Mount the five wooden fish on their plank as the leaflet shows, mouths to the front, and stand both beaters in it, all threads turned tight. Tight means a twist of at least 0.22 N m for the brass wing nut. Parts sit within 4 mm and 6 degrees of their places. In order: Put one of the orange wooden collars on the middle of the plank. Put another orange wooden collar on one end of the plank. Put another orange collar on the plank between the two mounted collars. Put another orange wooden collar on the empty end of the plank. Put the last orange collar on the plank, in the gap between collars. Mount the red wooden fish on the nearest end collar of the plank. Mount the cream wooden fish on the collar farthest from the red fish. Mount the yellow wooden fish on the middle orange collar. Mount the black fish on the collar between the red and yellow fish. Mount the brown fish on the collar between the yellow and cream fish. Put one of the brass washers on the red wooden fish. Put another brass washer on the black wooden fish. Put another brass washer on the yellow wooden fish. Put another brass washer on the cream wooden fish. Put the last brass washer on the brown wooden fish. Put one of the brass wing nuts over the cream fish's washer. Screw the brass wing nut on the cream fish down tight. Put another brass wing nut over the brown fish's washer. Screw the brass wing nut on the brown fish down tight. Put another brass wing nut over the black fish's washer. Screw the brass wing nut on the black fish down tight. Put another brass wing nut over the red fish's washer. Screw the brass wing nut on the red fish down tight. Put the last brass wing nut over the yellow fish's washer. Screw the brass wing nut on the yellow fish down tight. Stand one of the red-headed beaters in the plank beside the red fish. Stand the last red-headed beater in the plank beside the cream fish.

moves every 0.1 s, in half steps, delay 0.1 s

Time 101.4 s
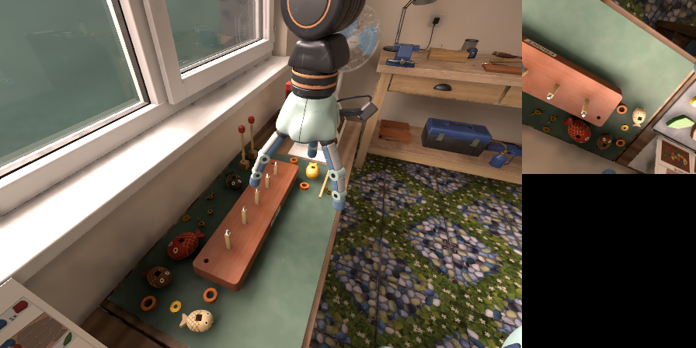C539 R516566330499600500461500408142t500418647i571541647m429541647e582471283

hold
B501498500
B505493500
B510486499
B515479498
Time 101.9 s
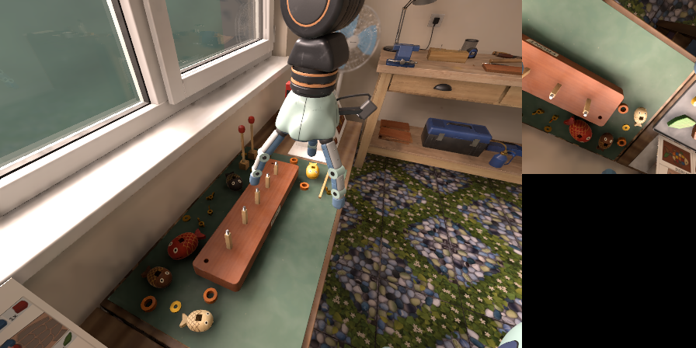C539 R516566333499600500461500408142t500418647i571541647m429541647e581471286

B519474498
B521470498
B522468498
B523467498
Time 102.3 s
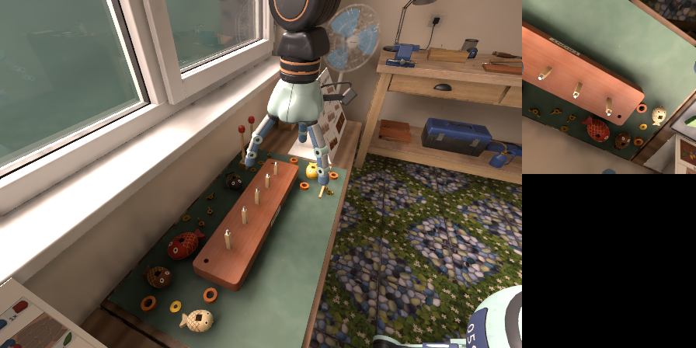C539 R513566350499600500461500408142t500418647i571541647m429541647e578471301

B524467498
B522469498
B520472499
B516477499
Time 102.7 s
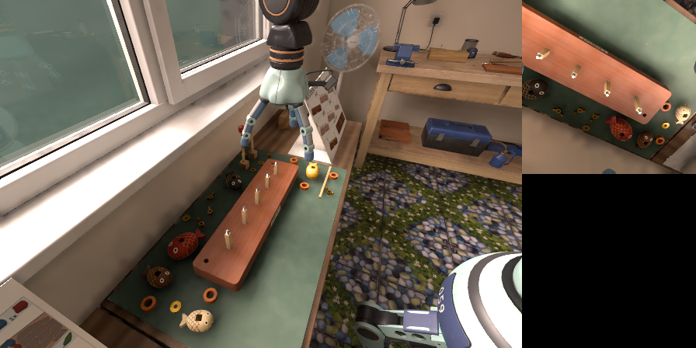C539 R509567367499600500460500408142t500418647i571541647m429541647e574471318

B512483499
B507490499
hold
hold
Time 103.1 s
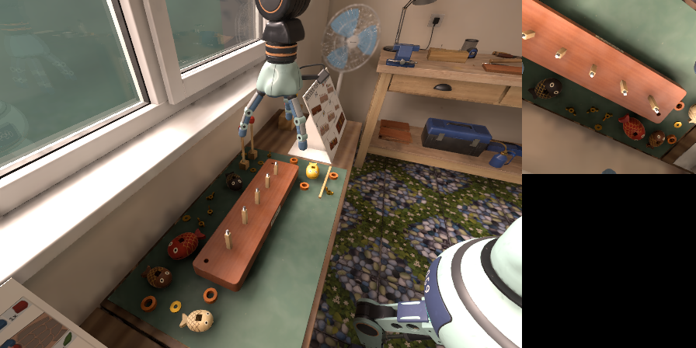C539 R508567373499600500460500408142t500418647i571541647m429541647e573471324

hold
hold
hold
R502496501t500507500i494497500m506497500
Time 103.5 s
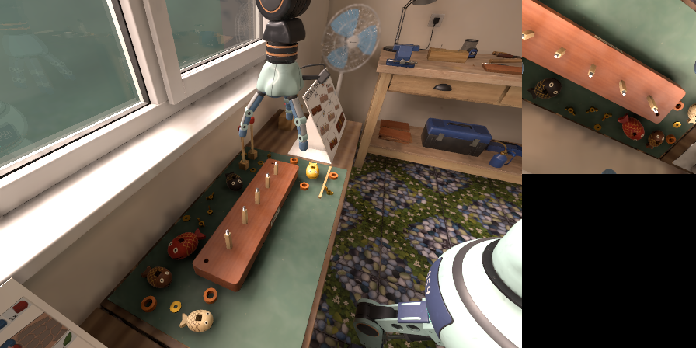C539 R509566373499600500460500408142t500418647i571541647m429541647e573471324

R502492501t500512500i490494500m510494500
R504496505t500511500i490494500m510494500
R507504512t500509499i491495499m509495499
R512516518500496500500t500506500i491495500m509495500
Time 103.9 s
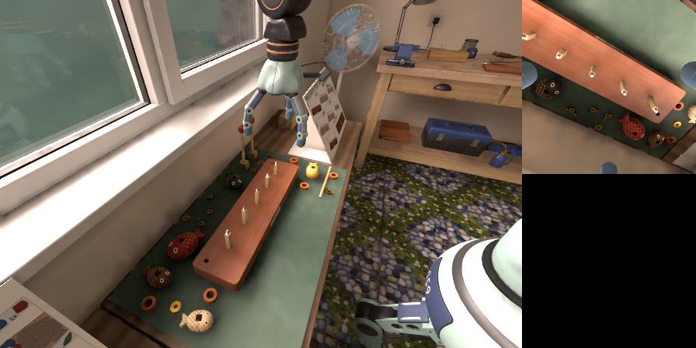C539 R509566374499600500460500408122t500431647i559534647m441534647e573471324

R516524520500494500500t500505500i490495500m510495500
R519532522502492501500t500505500i490494500m510494500
R520538525502492501500t500507500i490494500m510494500
R521540526502490501500t500508500i490494500m510494500
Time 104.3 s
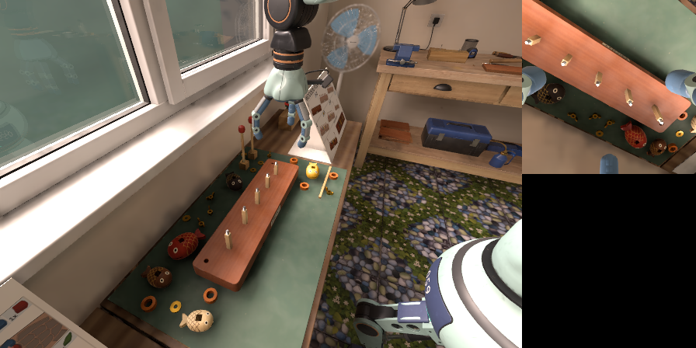C539 R513573379499600501465500406099t500438647i548528647m452528647e573472327

R520540525502490501500t500508500i490494500m510494500
R520540525502490501500t500508500i490494500m510494500
R520540525502490501500t500508500i490494500m510494500
R520542525502492501500t500509500i489494500m511494500
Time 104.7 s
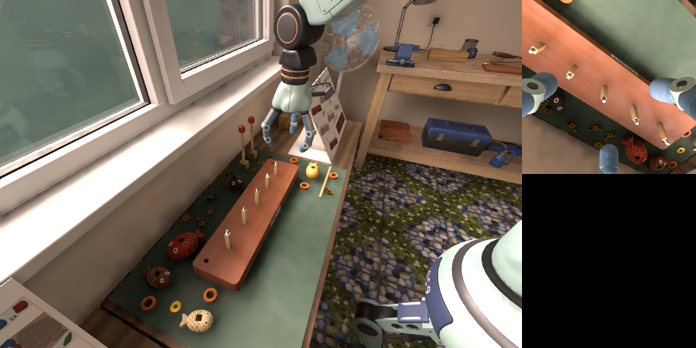C539 R518582385498600501473501404075t500448647i537521647m463521647e571474331

R520542525501492498500t500510500i489494500m511494500
R520542525501490498500t500512500i495497500m505497500
R520542525502490501500t500512500i496497500m504497500
R520542525502490501500t500512500
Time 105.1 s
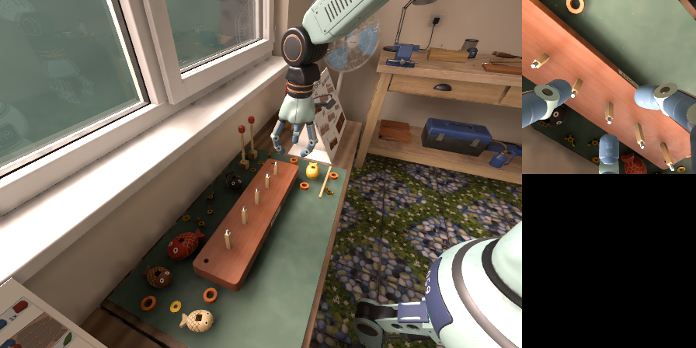C539 R522591390498600502480501402053t500461647i528516647m472516647e569478336

R520542525502490501500t500503499i493496498m507496498
R518540524502490501500t500512496i482490493m518490493
R518542524502490501500t500504499i495498499m505498499
R518542524502492501500t500512497i490494496m510494496
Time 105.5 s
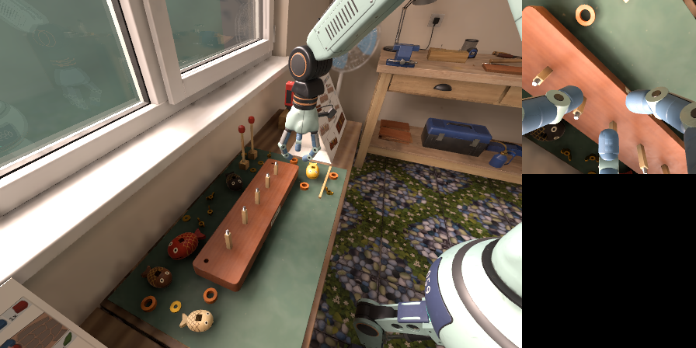C539 R526600396497600502487502401027t500472644i516509643m484509643e568481342

R518544524503492499500t500498502i510506503m490506503
R518542524503490499500i509505503m491505503
R518542524502490501500
R518542524502490501500
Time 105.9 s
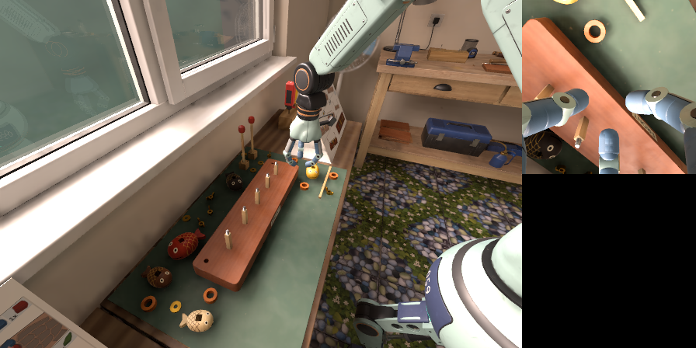C539 R530610401497600503494503400041t500471646i524514646m476514646e566486348

R518542524502490501500
R518544524502490501500
R518544524502490501500
R517542521502492501500
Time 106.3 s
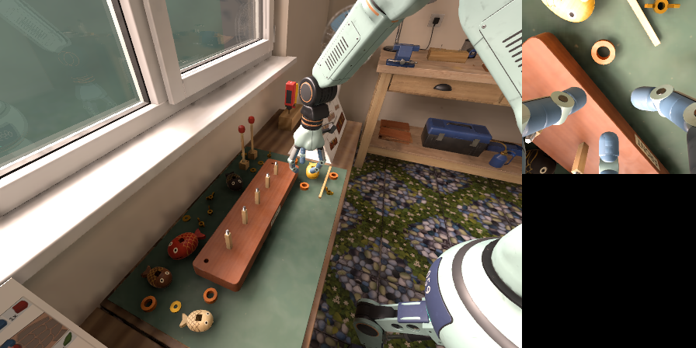C539 R534620406496600504502504400043t500470646i526515647m474515647e565492355

R517540521503492499500
R514538519503492499500
R512532515502492501500
R508524510
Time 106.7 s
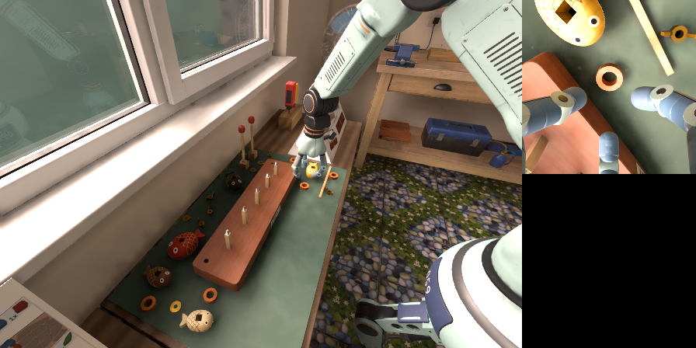C539 R537628411496600504508505400043t500470646i526515647m474515647e565497360

R504516505
R501508503
hold
R500500500
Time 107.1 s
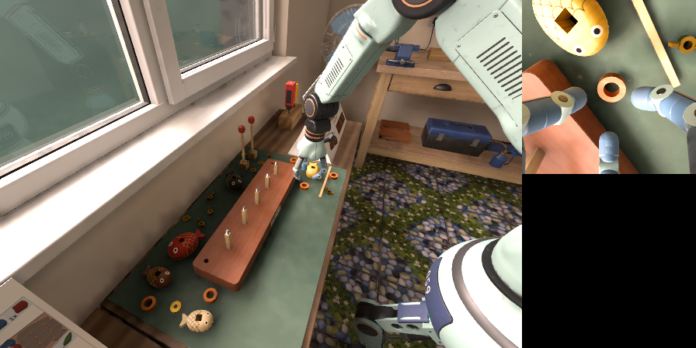C539 R538630411495600505509505401043t500470646i526515647m474515647e564499361

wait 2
R500524500
R500546500t500505500i495497500m505497500
R498556499
R497552501502500501500
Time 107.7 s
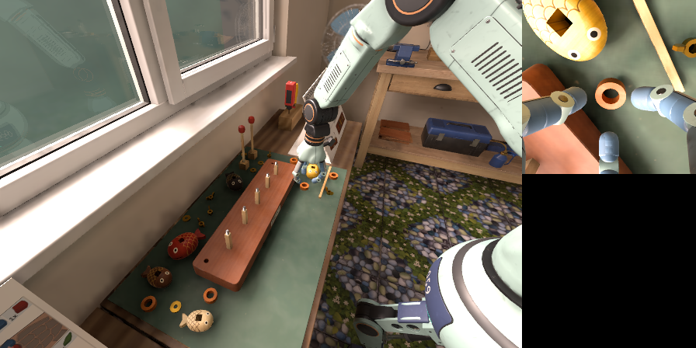C539 R537636411496600505509505401039t500473646i524514647m476514647e562504364

R499532502t500505500i495497500m505497500
Rt500504500i495497500m505497500
Rt500504500m505497500
Rt500501500i499499499m502499499
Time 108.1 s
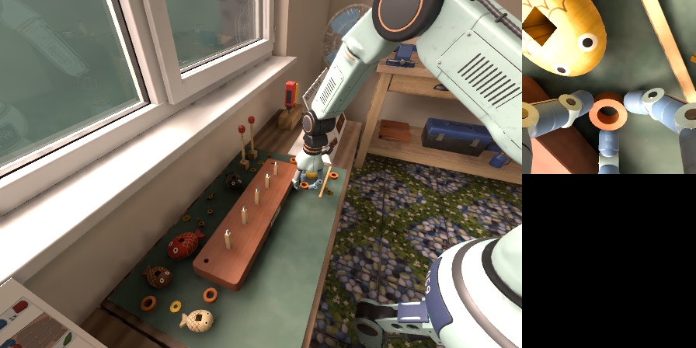C539 R537642412495600505509506401028t500478647i519511647m481511647e561507366

Rt500505498i494496497m507496497
Rt500509496i489494494m512493494
Rt500511495i485492493m514492492
hold
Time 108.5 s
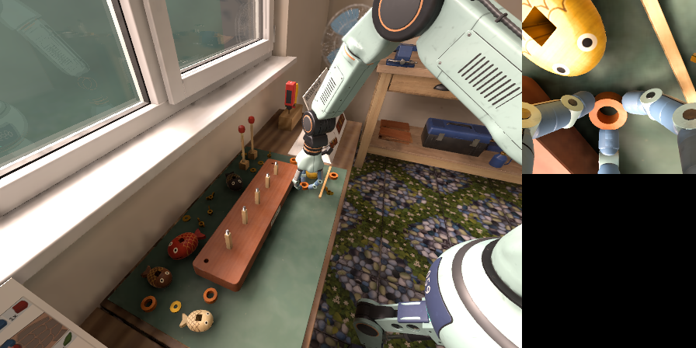C539 R537642412495600505509506401026t500479646i518510646m482510647e561507366

Ri487493494
hold
hold
R498472496500502500500
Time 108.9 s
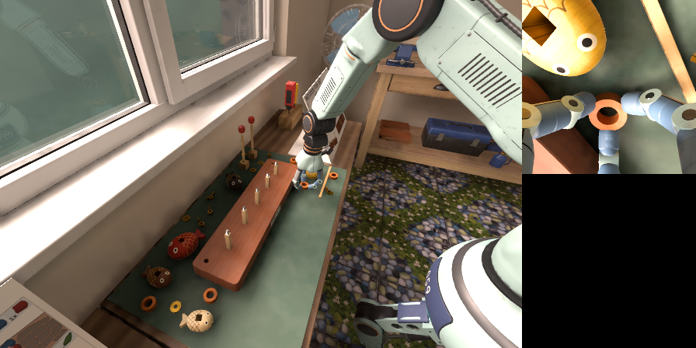C539 R537642412495600505509506401025t500479646i518510646m482510646e561507366

R491442492500508500500
R470424476499516497500
R448420459499520497500
R429428448498524499500
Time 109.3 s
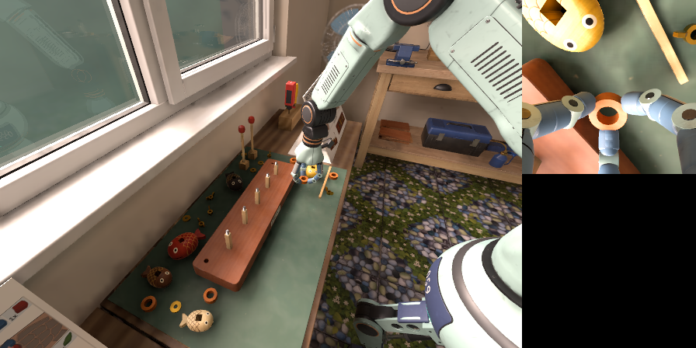C539 R533629408496600506500506400025t500479646i518510646m482510646e562497357

R417440441498524499500
R410452436498524499500
R407460437498524499500
R406468436498524499500
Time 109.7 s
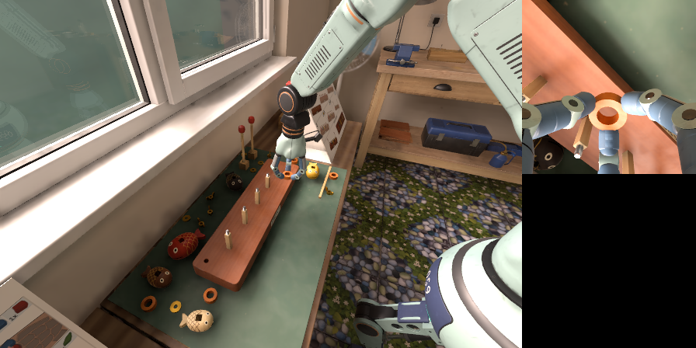C539 R514617394498600506482505402025t500479646i518510646m482510646e556492345

R411476439500524500500
R429490451500518500500
R453502467500512500500
R477504485
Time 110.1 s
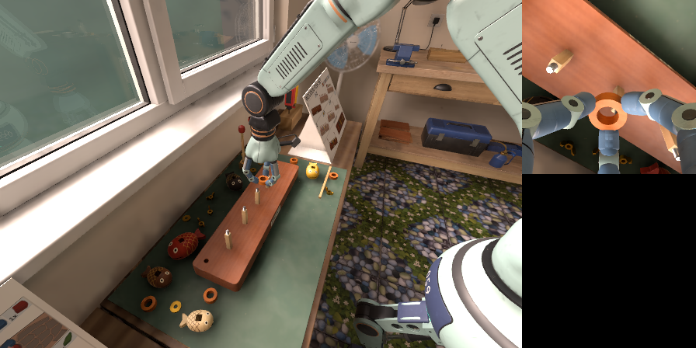C539 R497613382500600506468506406025t500479646i518510646m482510646e550494339

hold
hold
hold
R500506500
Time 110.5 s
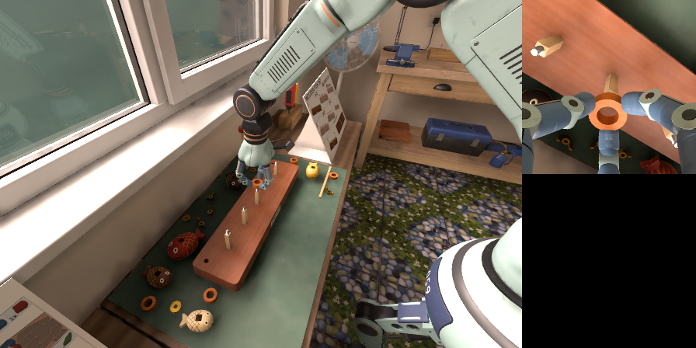C539 R495613381500600506466506406025t500479646i518510646m482510646e549494339

R500512500
R500520500i486494494m513492494
R500524500
R500522500
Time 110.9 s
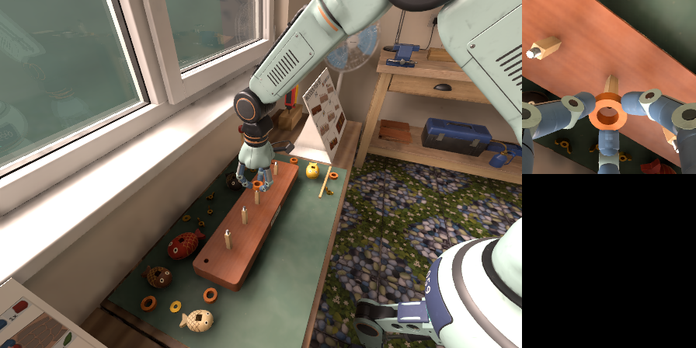C539 R495616381500600506466506406025t500479646i518510646m482510646e548496340

R501518498
R500514500
R500508500
R500504500
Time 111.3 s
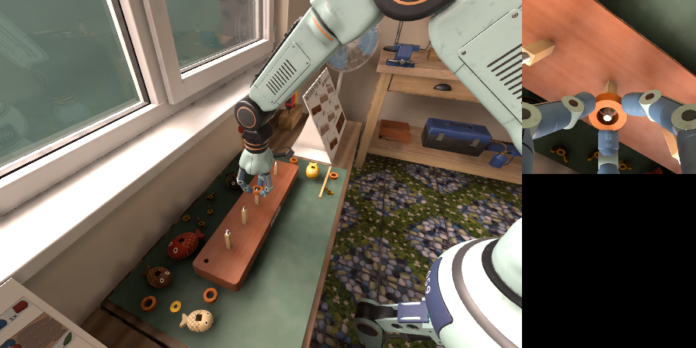C539 R495620381500600506466506406025t500479646i517510646m482510646e547498341

hold
hold
hold
R500514500
R500528500
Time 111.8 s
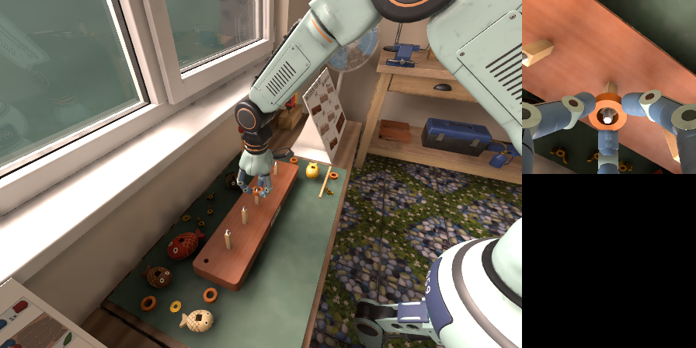C539 R495621381499600506466506406025t500479646i517510646m482510646e546498341

R500536500
R500538500i488493494
R500536500
R500532500t500507497i491494496m511494495
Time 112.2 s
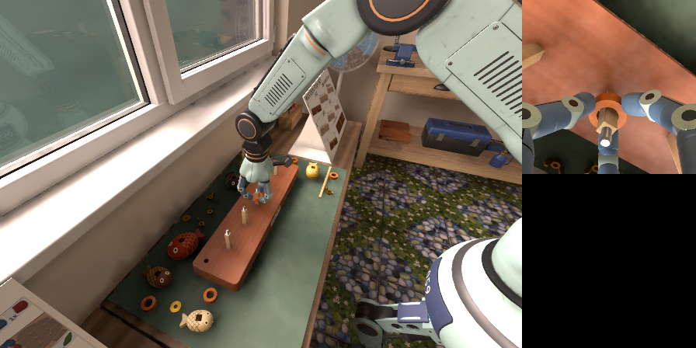C539 R496629381500600506466506406025t500479646i517510646m482510646e544503343

R500518500t500503499i497498499m504498499
R500506500t500499500i501501500m499500500
Rt500497500i502502500m497502500
Rt500495500i504503500m495502500
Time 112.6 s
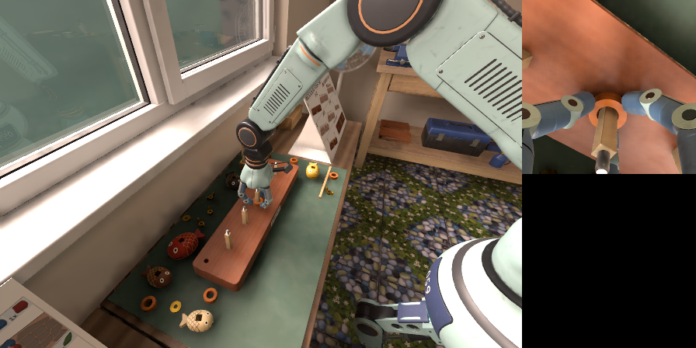C539 R495632381500600506466506406028t500478646i518510646m481511647e543505344

Rt500493500i507504500m494504500
Rt500496500i508505500m494504500
Ri507504501m495504500
Ri506504501m496503500
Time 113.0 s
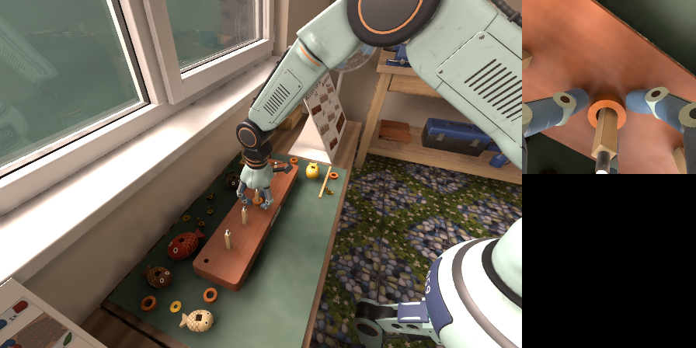C539 R495632381500600506466506406040t500471646i524514646m475514646e543505344

Rm499501500
Rm501499500
Rm502499500
Rm502499500
R500496500t500498500i504502501m500500501
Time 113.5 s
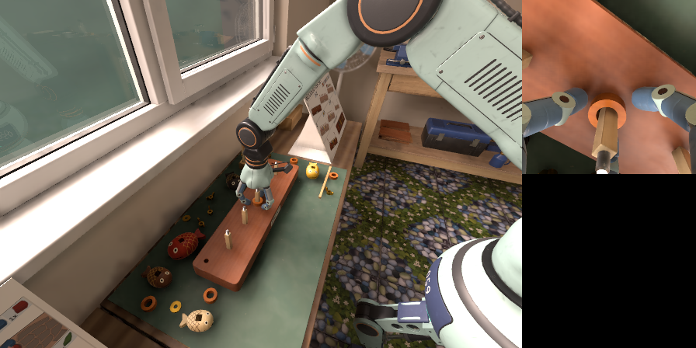C539 R495632381500600506466506406043t500472646i526515646m475515646e543505344

R502476501500502500500m499500500
R503452502500504500500i501500501
R514434519500508500500i498499500
R523428541499512502500i497498500
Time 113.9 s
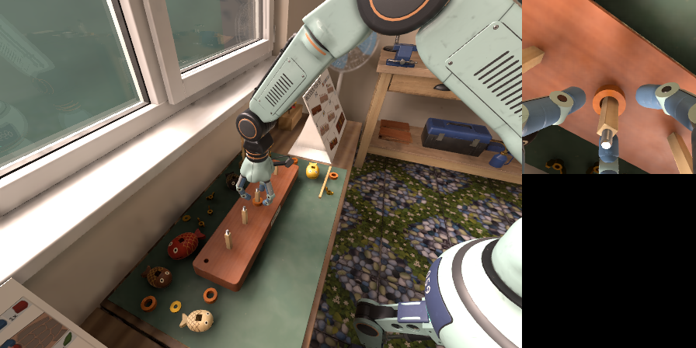C539 R497623383500600506463506407046t500470646i529517647m474515646e547499342

R536440569499514502500
R546462587500514500500
R550482595500514500500
R551494598500514500500
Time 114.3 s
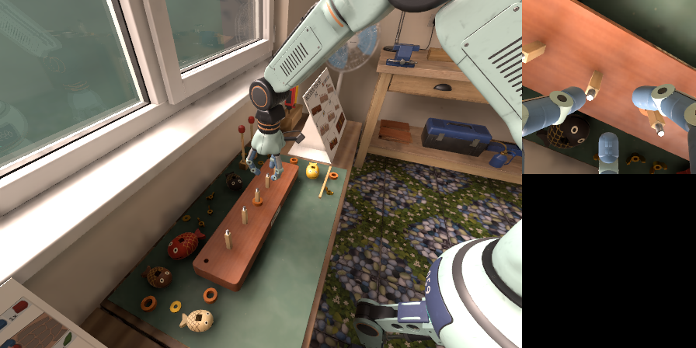C539 R506613400499600506454505412045t500470646i526515647m474515646e554496348

R551504601502514501500
R551510601502514501500
R550518599502514501500
R549522597502514501500
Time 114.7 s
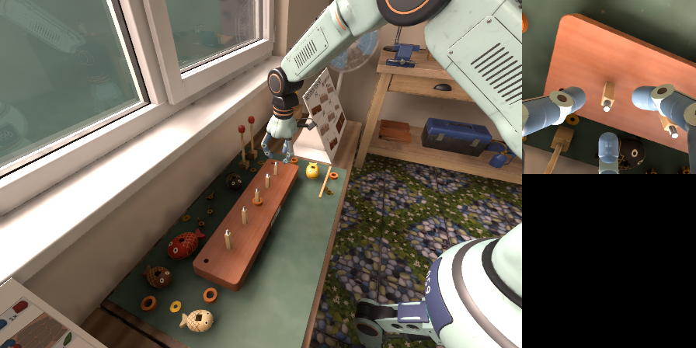C539 R517615422499600506444504417045t500470646i526515647m474515646e559503360

R549528597502512501500
R549536594502510501500
R543548588502508501500
R538556577
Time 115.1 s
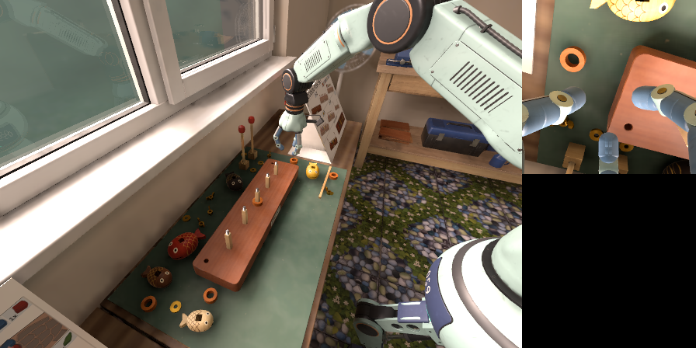C539 R528623443499600506438504422045t500470646i526515647m474515646e563516373

R525558552
R511552527
R502530508
R499510502
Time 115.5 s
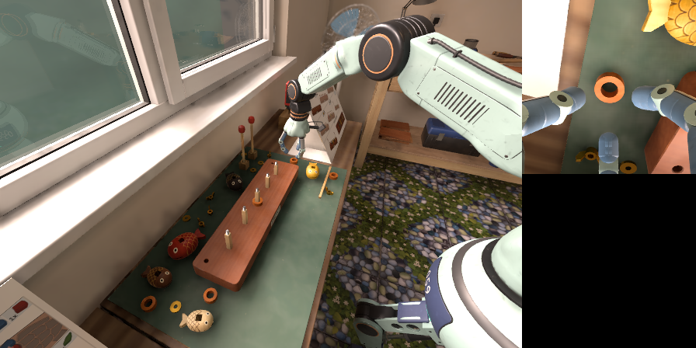C539 R531633450499600506438504422045t500470646i526515647m474515646e565527378

hold
hold
R500500500
R500504500
R503518499
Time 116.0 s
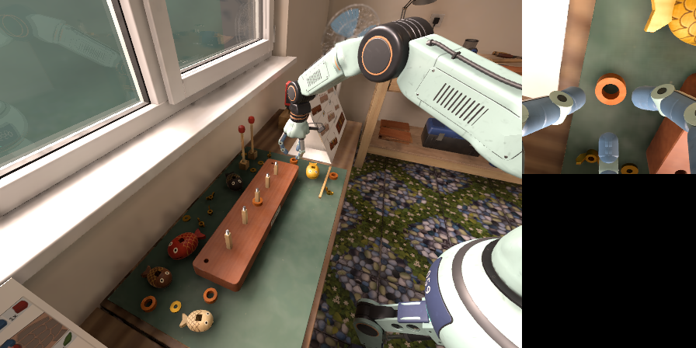C539 R531633450499600507438504422045t500470646i526515647m474515646e564527378

R506534499t500504500i495497500m504498500
R504540501
R502538501t500504500m504498500
R500524500t500504500i495497499m504498500
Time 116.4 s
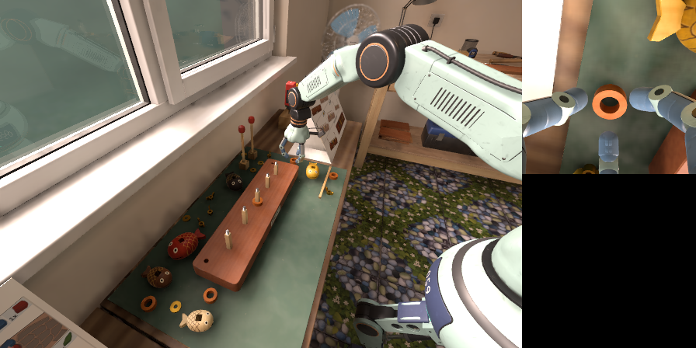C539 R532640450499600506438504422037t500473646i523513647m477513646e564533380

Rt500504500i495497499m504498500
Rt500504500i496498500m504498500
Rt500504500i496498500m504498500
Rt500502500i501501500m501500500
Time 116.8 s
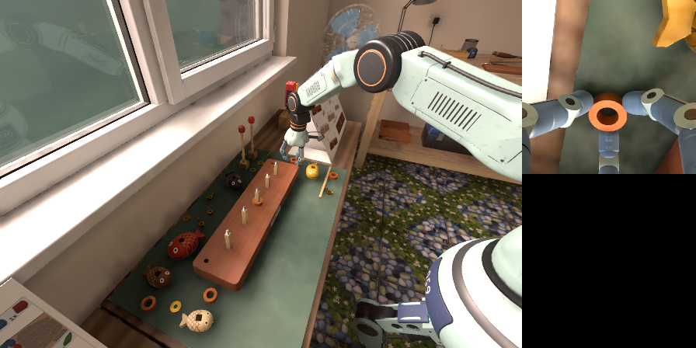C539 R532642450499600507438504422028t500477646i518510646m480511647e564533380

Rt500503499i496498498m505497498
Rt500507497i491495495m510494495
Rt500510495i486492493m514492492
Ri487493494m513492493
Rt500509496
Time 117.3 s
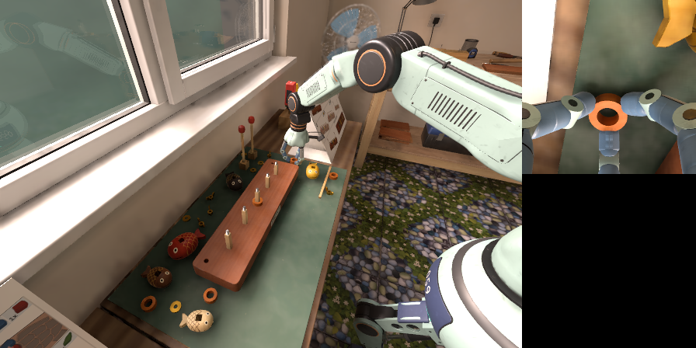C539 R532642450499600507438504422025t500479646i517509645m482511646e564533380

hold
hold
R496474495
R491446485
R477428461
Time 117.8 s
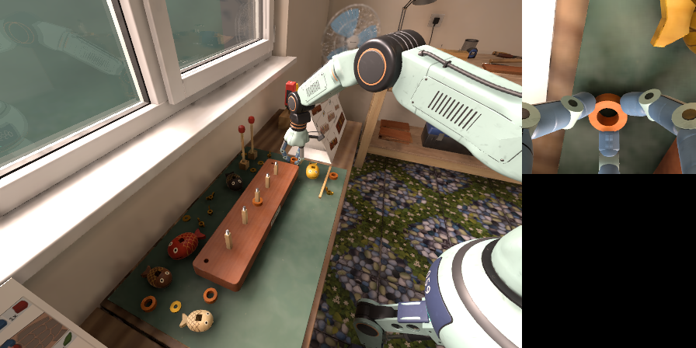C539 R531638450498600507438504422025t500479646i517509645m482511646e564528378

R462424437498500499500
R451428422
R445438416
R444448413497500498500
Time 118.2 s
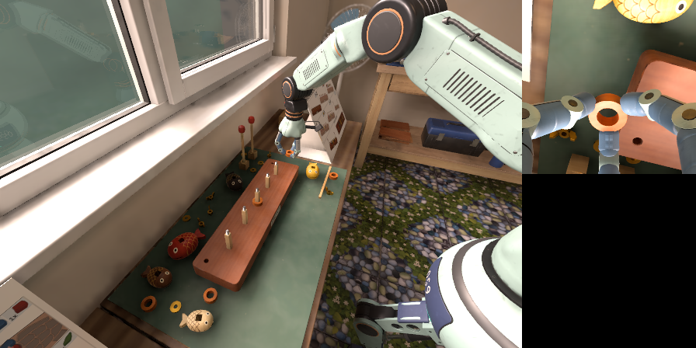C539 R523623435498600507438504422025t500479646i517509645m482511646e560511367

R448456416
R458476432
R474494456
R487502480
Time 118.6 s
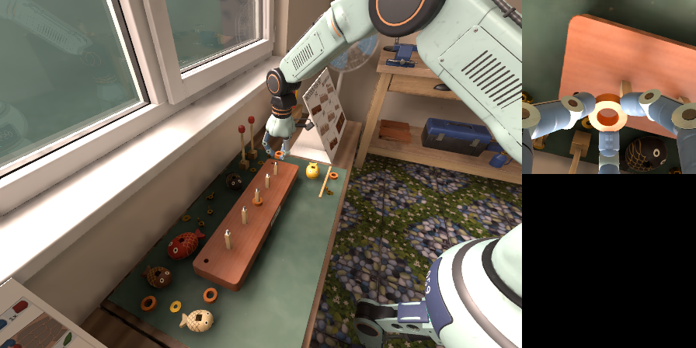C539 R513616419499600506438504422025t500479646i517509645m482511646e556504358

R496500495
hold
hold
R499504502
R499510502i487495494
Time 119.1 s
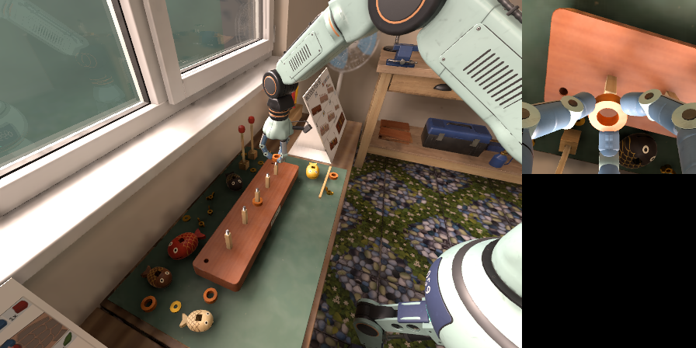C539 R512616418499600505438504422025t500479646i517509645m482511646e556504358

R500518500
R500522500
R500522500
R500518500
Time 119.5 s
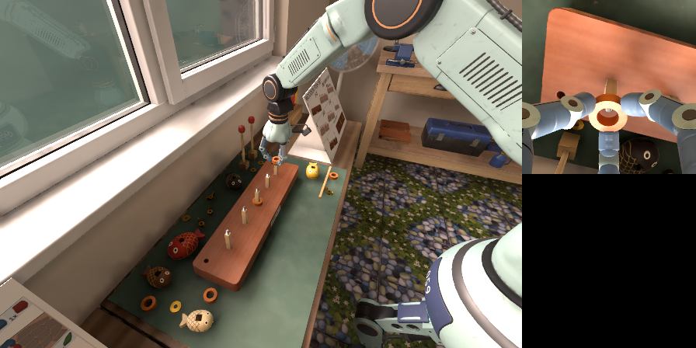C539 R512620418499600505438504422025t500479646i517510645m482511646e555506359

R500512500
R500508500
hold
R500502500
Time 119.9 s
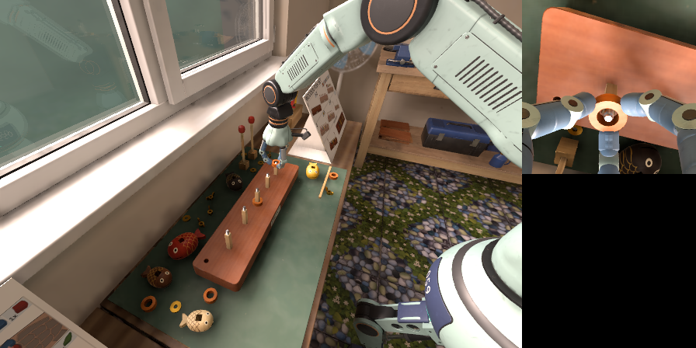C539 R511622418499600505438504422025t500479646i517510645m482511646e554507360

hold
hold
R500518500
R500538500
R500546500
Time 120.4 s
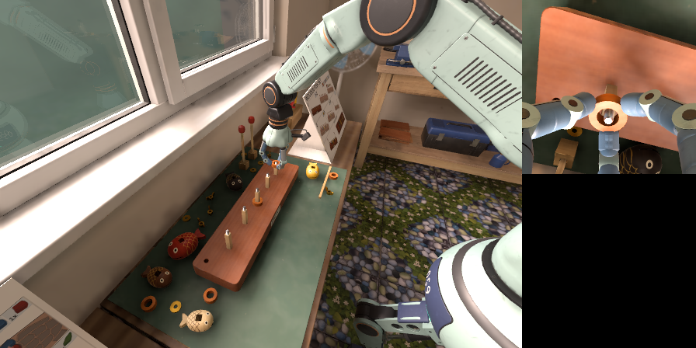C539 R512625418499600505438504422025t500479646i517510645m482511646e553510361

R500542500t500506498i490496496m509494496
R500526500t500502499i497499499m503498499
Rt500499500i501501500m499501500
Rt500497500i503502500m497502500
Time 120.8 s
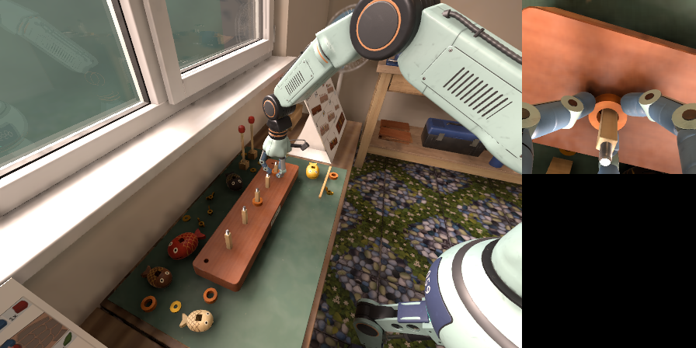C539 R512632418499600505438504422026t500478646i517510645m481511646e552513362

Rt500496500i504502500m496502500
hold
Rm498501500
Ri503502501
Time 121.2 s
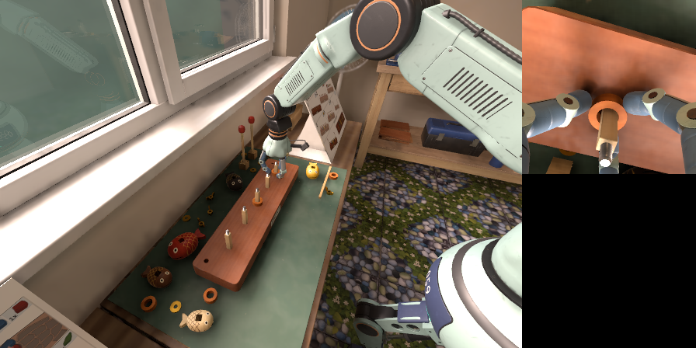C539 R512632418499600505438504422034t500474646i520511645m477513646e552513362

hold
Ri503502501
hold
Ri503502501
hold
R501496498t500501500i502501501m501500500
R501472498500504500500
R501442498500510500500m500501500
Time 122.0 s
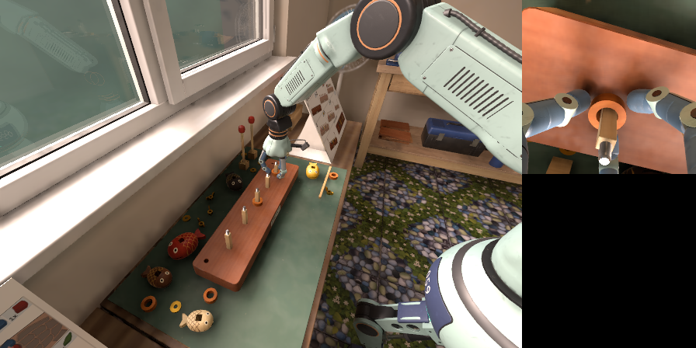C539 R512629418499600505437504423035t500475646i522513646m478513646e553511362

R505414496498518499500t500499500
R511404498497524501500i501501500m499501500
R522434503497520501500t500498501
R534480506497518501500m499500501
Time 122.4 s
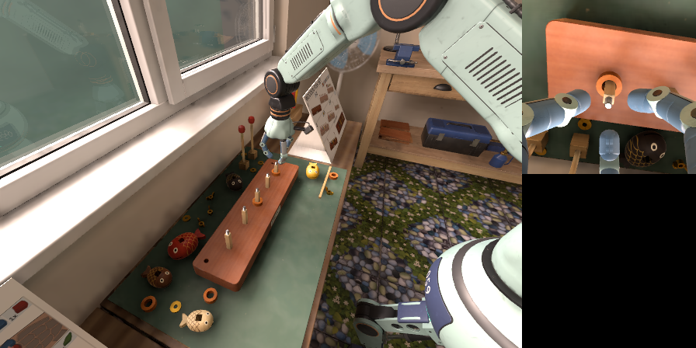C539 R514612417500600504426503433037t500474646i523513646m477514646e558501357

R543538511497520501500
R550574516498524499500
R548572515500520500500
R538548511500514500500
